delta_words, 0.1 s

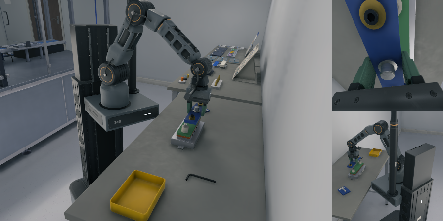R 152 396 891, 0 100 0, -94 1 35, 50. Base. Camera 520, 2 41 91, 100 -6 0

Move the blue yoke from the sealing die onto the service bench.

R right 42 down 15 near 14 tipaway 0 close 10 B500500500
